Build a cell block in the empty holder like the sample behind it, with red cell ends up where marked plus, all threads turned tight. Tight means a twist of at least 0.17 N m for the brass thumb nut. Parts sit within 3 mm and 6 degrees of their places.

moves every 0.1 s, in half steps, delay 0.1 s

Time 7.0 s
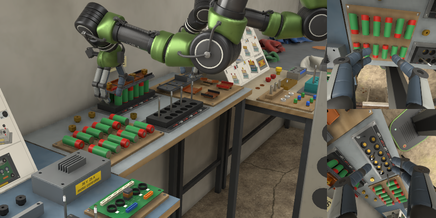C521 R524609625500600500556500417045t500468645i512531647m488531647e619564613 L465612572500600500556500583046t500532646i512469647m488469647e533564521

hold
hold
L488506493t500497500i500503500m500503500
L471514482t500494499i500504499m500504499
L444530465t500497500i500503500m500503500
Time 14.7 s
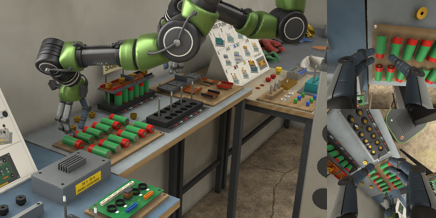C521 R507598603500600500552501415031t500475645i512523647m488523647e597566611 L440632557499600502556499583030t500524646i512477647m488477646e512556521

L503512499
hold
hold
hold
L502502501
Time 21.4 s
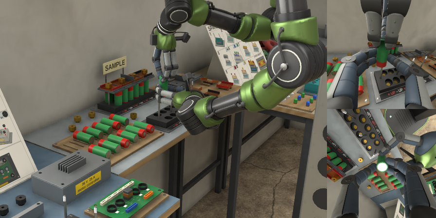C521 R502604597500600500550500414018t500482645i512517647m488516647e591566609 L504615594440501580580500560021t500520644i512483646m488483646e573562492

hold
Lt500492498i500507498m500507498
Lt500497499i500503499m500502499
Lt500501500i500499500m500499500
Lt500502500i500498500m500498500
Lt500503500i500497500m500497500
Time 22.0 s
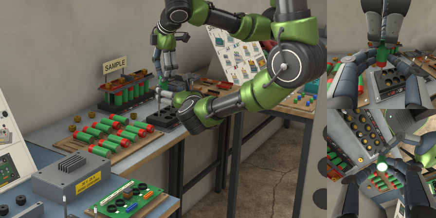C521 R502604597500600500550500414018t500482645i512517647m488516647e591566609 L504615594440501580580500560023t500522645i512482647m488482647e573562492

Lt500503500i500496500m500496500
Lt500503500i500497500m500497500
Lt500501500i500496500m500496500
L504500498i500497500m500497500
L508498491t500500501
R503500502 L515498481
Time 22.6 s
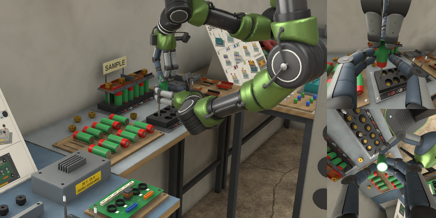C521 R502604597500600500550500414018t500482645i512517647m488516647e591566609 L504615594440501580580500560032t500525645i512477647m488476647e573562492

R508498514 L513500465496500495500t500501501
R513496532500498500500 L500504455490498486500
R523494557 L466506453481498474500
R531492581498496499500 L435510457472496461500
R539492598 L407510460463496453500
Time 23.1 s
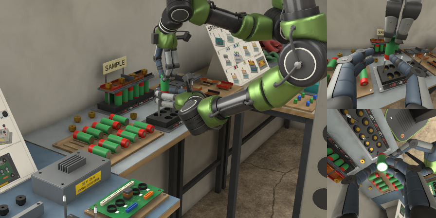C521 R504604601500600500551500414018t500482645i512517647m488516647e594566610 L504616587440509580580497560033t500526646i512476647m488475647e580560492

R543492608 L393512460457494449500t500499500i500501500m500501500
R544492611502498501500m500493497 L387512462453494447500
R544492613t500511496i500491497m500492497 L388514460450492447500
R544494613503498502500t500512496i500490497m500491497 L391514459450492447500
R545498612503498502500t500512495m500490496 L393516460448490448500
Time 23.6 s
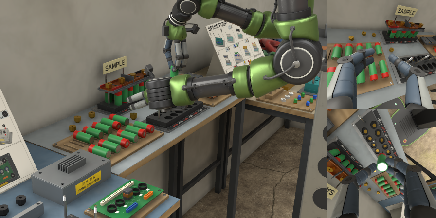C521 R512603623500600499553499415017t500482645i512517647m488516646e605566612 L483619580449551569576488564032t500525646i512476647m488476647e575563504

R541508599503498502500 L396518462446490447500
R534518581 L400522467445488449500
R523532553 L404522472446488451500
R515544529 L409524475445486453500t500499500i500501500m500501500
R509558513 L416522475445486456500
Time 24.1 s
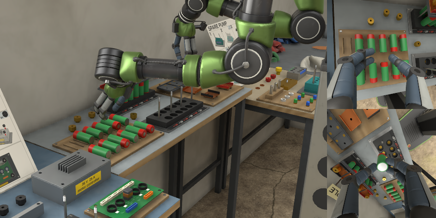C521 R519605643499600500554501416017t500483645i512517647m488516646e612565609 L461625571471587540566488574032t500525646i512476647m488476647e548566513

R505566503 L426524475447486460500
R504570500 L443528478455488467500
R503568499 L461532483464490475500
R503556499 L479530489479494484500
R504540498 L492524495
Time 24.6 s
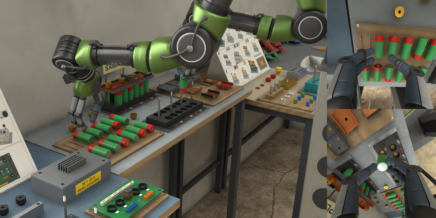C521 R520619645499600501553501416017t500483645i512517647m488516646e614565608 L447631566496600505557498582030t500524646i512477647m488477647e520559522

R504520498 L499514497497500498500
R504508498
Rt500511496i500489496
hold
hold
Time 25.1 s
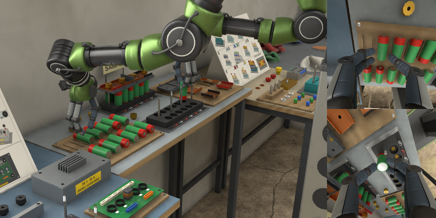C521 R521624644499600501554501416017t500483645i512517647m488516646e614565608 L446634565500600500556500583030t500524646i512477647m488477647e515557524

hold
L503500499
R497500501498500496500 L503502499500498500500
R496502500496500495500 L502504501
R494506501496500495500 L502508501
R498510499 L502510501
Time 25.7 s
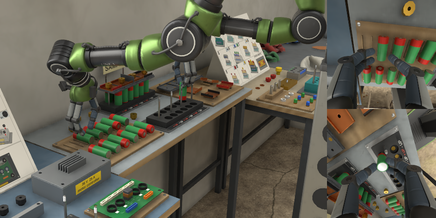C521 R520624644501600500554499416017t500483645i512517647m488516646e613565608 L446635565499600500555500583030t500524646i512477647m488477647e515557524

R502512501 L503512499
R503512499 L503510499
R503512499 L503510499500500500500
R503514499 L503510499
R503498499 L501496498
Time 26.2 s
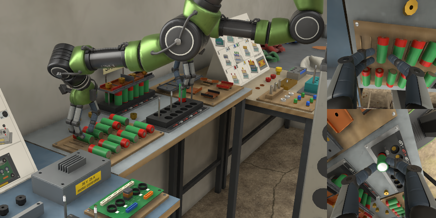C521 R519626645501600499553498416017t500483645i512517647m488516646e612565608 L446637565500600500555500583030t500524646i512477647m488477647e515557524

L500494500
hold
hold
hold
hold
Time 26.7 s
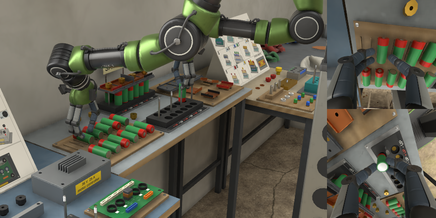C521 R519626645502600499553498416017t500483645i512517646m488516646e612565608 L445637566500600500555500583030t500524646i512477647m488477647e514557524

R502496497
R501494498
R501492498
R502490501
R503490499
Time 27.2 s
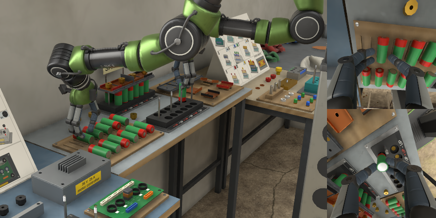C521 R519626645502600499554498416017t500483645i512517646m488516646e612565608 L446637565500600500555500583030t500524646i512477647m488477647e514557524

R503490499
hold
hold
hold
hold
R501500498499500497500
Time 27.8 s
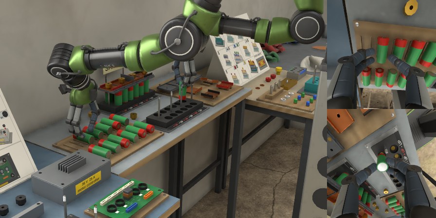C521 R520624645502600499554498416017t500483645i512517646m488516646e612565608 L446637565500600500555500583030t500524646i512477647m488477647e515557524

R501502498499500494500
R501506498
R503510499
R503512499
R503512499
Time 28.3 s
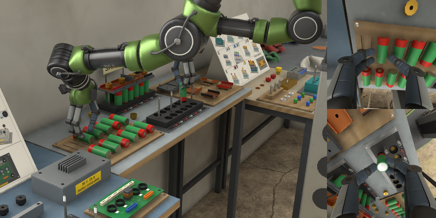C521 R520626644504600498553496416017t500483645i512517646m488516646e611565609 L445637565500600500555500583030t500524646i512477647m488477647e515557524

R503512499
R501512498
R500512500
R501512498t500508498i500491497m500493498
R503508499t500503499i500497499m500498499
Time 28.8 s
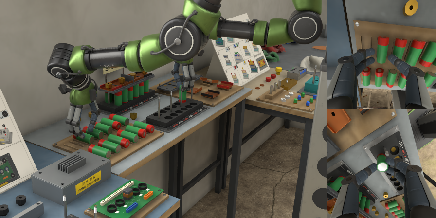C521 R520629644504600498553496416017t500483645i512517646m488516646e610565609 L446637565500600500555500583030t500524646i512477647m488477647e515557524

R503504499t500499500i500501500m500501500
Rt500498500i500502500m500502500
Rt500497500i500503500m500503500
hold
hold
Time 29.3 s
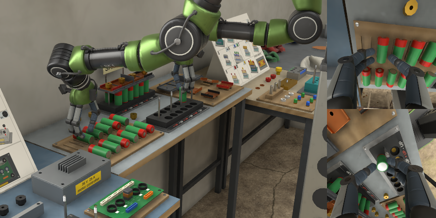C521 R520630644504600498553496416023t500480645i512520647m488518646e610565609 L446637565500600500555500583030t500524646i512477647m488477647e515557524

Ri500501500m500502500
Ri500501500
Rt500499500
Rm500501500
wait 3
L503502499
L503506499
L503510499
L503512499
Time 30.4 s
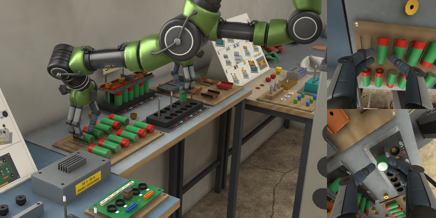C521 R520630644504600498553496416027t500478645i512521647m488521646e610565609 L446638565500600500555500583030t500524646i512477647m488477647e514557524

L503512499
L503514499
L501512498
L503510499t500501500
Lt500502500
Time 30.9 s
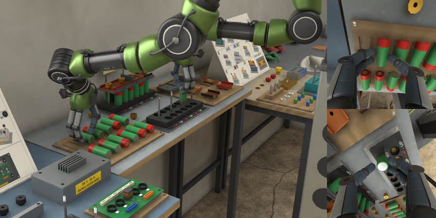C521 R520630644504600498553496416027t500478645i512521647m488521646e610565609 L446641565500600500555500583028t500522645i512477647m488477647e513556524

Lt500503501
Lt500499501i500503500m500503500
Lt500497501i500505500m500505500
Lt500496501i500505500m500505500
L502500501t500501500i500502500m500502500
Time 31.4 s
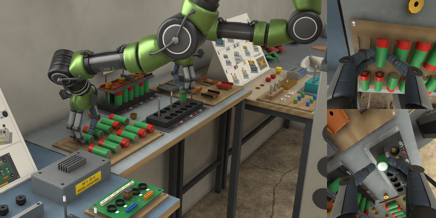C521 R520630644504600498553496416027t500478645i512521647m488521646e610565609 L446641565500600500555500583024t500520645i512479647m488479647e513556524

Lt500496498i500503499m500503499
Lt500491496i500507497m500507497
Lt500487495i500510496m500510496
hold
Lm500509497
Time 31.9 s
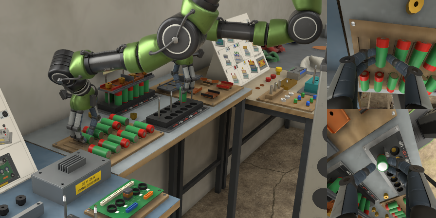C521 R520630644504600498553496416027t500478645i512521647m488521646e610565609 L446642566500600500555500583021t500518645i512481646m488481646e513556525

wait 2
R501492498 L501488498
R501480498 L503476499502502501500
R501454498 L507458504508502505500
R500430493500502500500t500499500i500501500m500501500 L517444511517504511500
R494408480502504501500 L534440517531508522500
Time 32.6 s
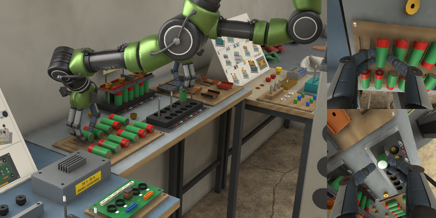C521 R520627644504600498553496416027t500478645i512521647m488521646e611565609 L446638566499600501556499583021t500518645i512481646m488481646e515557524

R489396462502508501500t500499500 L550444522543512532500
R479394437503512502500 L567450526551514539500
R470402417503516502500t500499500i500501500m500501500 L576450529555514544500
R465424398502516501500 L582452531555512547500
R461446385500516500500t500499500m500501500 L584456532554510549500
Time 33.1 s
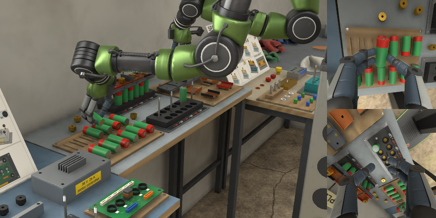C521 R516606635503600500548499412029t500477645i512522647m488522646e608566611 L455627571479593531563489577021t500518645i512481646m488481646e538565516

R459468377499516502500 L587462534553510548500
R457482373499516502500 L592468537552508549500
R456488375499516502500 L599476542552508552500
R457490381501516503500 L607484544551506554500
R468492404499512502500 L611488545550506555500
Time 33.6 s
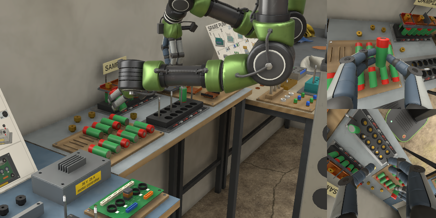C521 R507599610501600500537500407030t500476645i512523647m488523646e594566611 L473619580454562563573486567021t500518645i512481646m488481646e565565507

R480494431499508502500 L613490546548506554500
R491496461 L613492546544506554500
R496498483 L609490545541504552500
R500508496 L589492535532504544500
R502516501 L565492525523502531500
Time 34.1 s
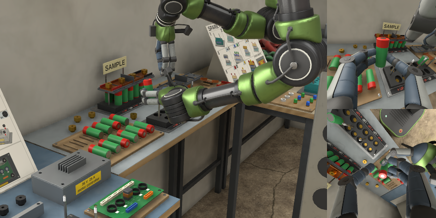C521 R502598596500600501532500405030t500476645i512523647m488523646e586565607 L496616590441517579580494560021t500518645i512481646m488481646e576562496

R502524501 L537496512513502517500
R502526501
R503524499 L506498502
R503518499
hold
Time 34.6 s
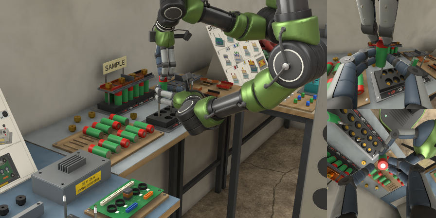C521 R502602596500600500532500405030t500476645i512523647m488523646e587565608 L504615593441500581581499559021t500518645i512481646m488481646e574562492

R503504499
hold
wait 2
R502500501t500505500i500494500m500495500
hold
hold
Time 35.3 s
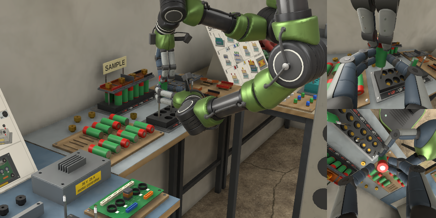C521 R502604596500600500532500405029t500476645i512522647m488522646e587565608 L504614593441500581581500559021t500518645i512481646m488481646e574562493

Rt500505500i500494500m500499500
Rt500505500i500494500m500501500
Rt500500501i500497500
Rt500504498i500496498m500495499
Rt500508497i500493497m500492498
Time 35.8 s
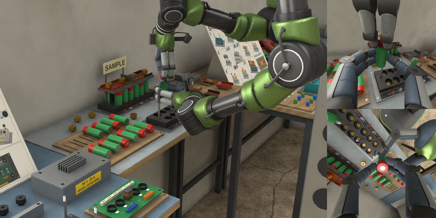C521 R502604596500600500532500405020t500481646i512516648m488520647e587565608 L504615593441500581581500559021t500518645i512481646m488481646e574562493

Rt500506498i500495498m500495499
Rt500506498i500495498m500495499
Rt500507497i500494497m500494498
Rt500508497i500493497m500493498
Rt500509497i500492498m500492498 Lt500494498i500505499m500505499
Ri500492498 Lt500501500i500501500m500501500
Rt500509497 Lt500502500i500499500m500498500
Ri500492497 Lt500503500i500497500m500497500
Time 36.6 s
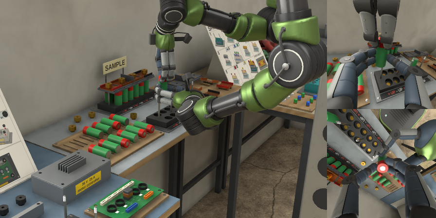C521 R502604596500600500532500405017t500483645i512515647m488519647e587565608 L504614593441500581581499559022t500519645i512480646m488480646e574562493

Rm500491497 Lt500503500i500496500m500496500
Rt500510496i500491497
Lt500503500
Lt500503500i500498500m500498500
L506498494
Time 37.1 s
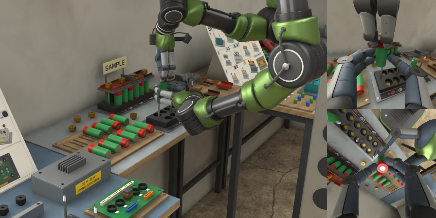C521 R502604596500600500532500405017t500483645i512515647m488519647e587565608 L504614593441500581581499559030t500523645i512476647m488477646e574562493

Rt500510496m500490497 L513498487
R504498505 L514500471497500498500
R506496516t500511496i500490496 L511502453494498491500
R515496536 L492506438484496480500
R522494559m500489496 L465508433475494468500i500501500
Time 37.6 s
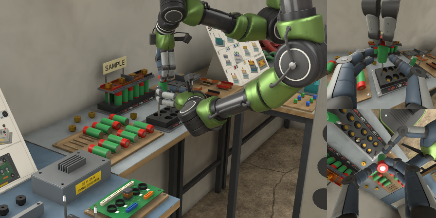C521 R502604597500600500532500405017t500483645i512515647m488519647e588566608 L505615589441503581581499559034t500526645i512475647m488475646e578561491

R530494583500498500500 L437510432466492457500
R534492600 L418512431458492450500
R536490608502498501500 L410512429454492449500t500499500i500501500m500501500
R536492608502498501500 L408514428450490447500t500495499i500504499m500504499
R537496606502498501500 L409516426449490446500t500499500i500502500m500501500
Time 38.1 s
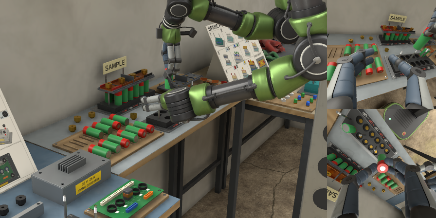C521 R508603614500600500533500406016t500483645i512515647m488518646e596566611 L493617575444538574577491563033t500526645i512476647m488475646e585560502

R537502602502498501500 L411518427449490446500i500499500
R533508590503498502500 L413520431448490448500t500502501i500499501
R527518574 L417522436447488450500i500499500
R520532551 L420522440447488450500
R512544529 L425522443446488451500
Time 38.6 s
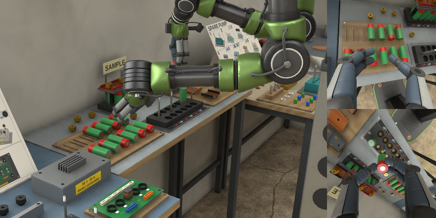C521 R515604634500600500534501406016t500483645i512515646m488518646e605566611 L475623560462579549568488572031t500525645i512477647m488477646e568565509

R507554511 L427524447447488452500t500499500m500501500
R503562502 L434524451448486455500
R503566499 L443526455454488461500
R502566497 L459530464461490468500
R503556499 L476532475472494480500
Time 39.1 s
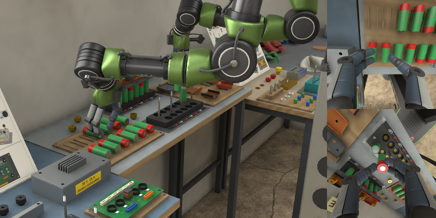C521 R516615638500600501534501406016t500483645i512515646m488518646e608566611 L460629548490599513558495581030t500524645i512477646m488477646e540565513

R503542499 L489530488483496489500
R503526499 L497522493
L501512498
hold
hold
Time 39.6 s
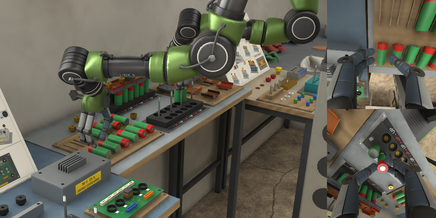C521 R516624638500600501534501406016t500483645i512515646m488518646e608566611 L457635545500600500556500583030t500524645i512477646m488477646e531563515

hold
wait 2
R502500501497500501500 L500500500
R503502502494500501500 L500504500501500498500
R505504503493500500500 L500506500
R503506502 L500510500
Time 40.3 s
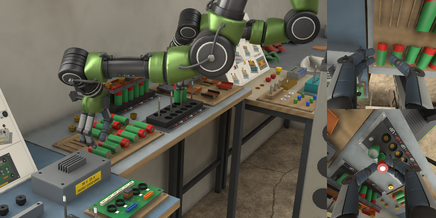C521 R516625638499600499534500406016t500483645i512515646m488518646e608566611 L457635545500600500556500583030t500524645i512477646m488477646e531563515

R502508501 L502512501
R503510499 L503512499
R503512499 L503512499
R503512499 L503512499
R503510499 L503514499
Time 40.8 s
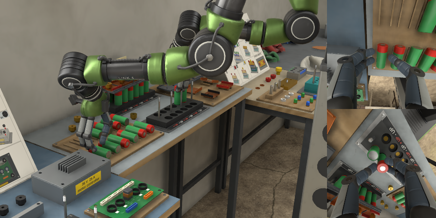C521 R516627638499600498534498406016t500483645i512515646m488518646e608566610 L457638545500600500556500583030t500524645i512477646m488477646e530563515

R503510499 L502514501
R503510499 L500512500
R503512499 L502512501
L503510499
R502504501
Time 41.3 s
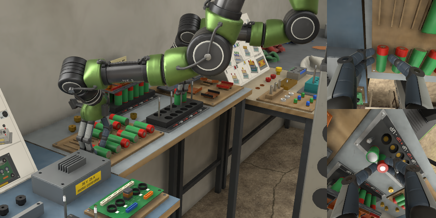C521 R516629638499600498534498406016t500483645i512515646m488518646e608566610 L457641545500600500556500583029t500523645i512477646m488477646e529563515

hold
R502500501 Lt500502500
Rt500506498i500495498m500494498 Lt500496500i500504500m500504500
Rt500499500i500499500m500499500
Rt500498500i500502500m500502500 Lt500499501i500504500m500504500
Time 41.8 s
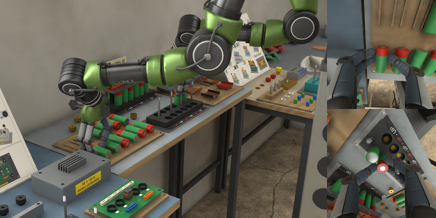C521 R516630638499600498534498406017t500483645i512515647m488519647e608566610 L457641545500600500556499583026t500521645i512478646m488479646e529563515

Rt500498500i500503500m500503500 Lt500503500i500504500m500505500
Rt500498500i500503500m500503500 L501500498t500498500i500501500m500501500
Lt500493498i500504499m500504499
Rm500502500 Lt500487496i500507498m500507498
Ri500501500m500502500 Lt500486495i500508497m500509497
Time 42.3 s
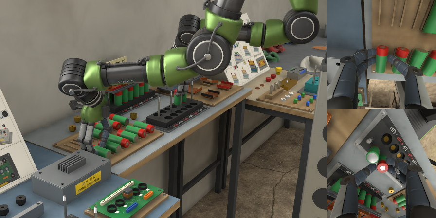C521 R516630638499600498534498406023t500480645i512518647m488521647e608566610 L457642545500600500556500583023t500521645i512481647m488481647e529563515

Li500509497m500510497
Rm500502500
hold
Li500509497
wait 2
R503492499 L503488499
R501482498 L503474502501500498500
R501462498 L510456511501494491500
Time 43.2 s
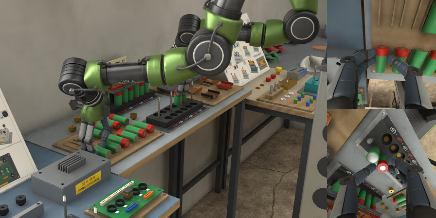C521 R516629638499600498534498406025t500479645i512519647m488523647e608566610 L457641545500600500556500583021t500519645i512481646m488481647e529563515

R500442496 L518444521503488481500
R497418486502498501500 L530440535504478464500
R494404472t500498500i500503500m500499500 L540442549507470452500
R485396453504496500500 L546446558506464442500
R478400434504494500500t500497500i500503500 L550450563506462438500
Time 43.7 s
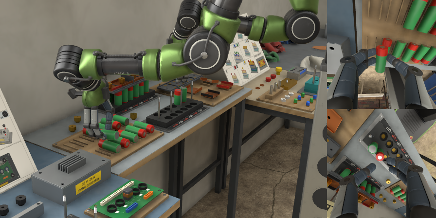C521 R515615636499600499535499406027t500478645i512520647m488523647e608566611 L462630551521598504543487590021t500519645i512481646m488481647e527562516

R473416416503494499500 L553452562506462435500
R471438404501492498500i500502500 L553454562504462434500
R468458390501492498500m500501500 L555460563504462434500
R466474381498490499500 L558468565504464434500
R466484381498492499500 L563478566504464434500
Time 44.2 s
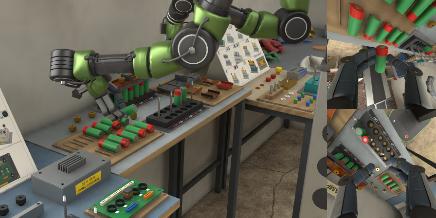C521 R509600617499600501540502408030t500476645i512523647m488523647e600566612 L474620565560578518506472596021t500519645i512481646m488481647e521560518

R466488389498492499500 L567484566504462434500
R474492410498494499500 L566490568502462433500
R483494437 L568492569502462433500
R492496464 L565492570502464433500
L564492567501466434500
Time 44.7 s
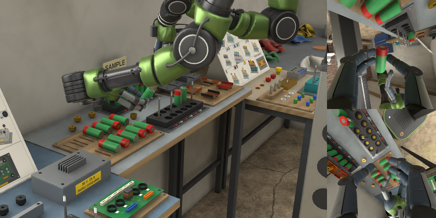C521 R502598597500600501544501410031t500476645i512524647m488524647e590566609 L488617580582542539468477592021t500519645i512481646m488481647e522561520

L561494565500468436500
L557496560501470439500
R502508501 L547496546501476451500
R502516501 L532496532501484465500
R503524499 L518498516500490481500
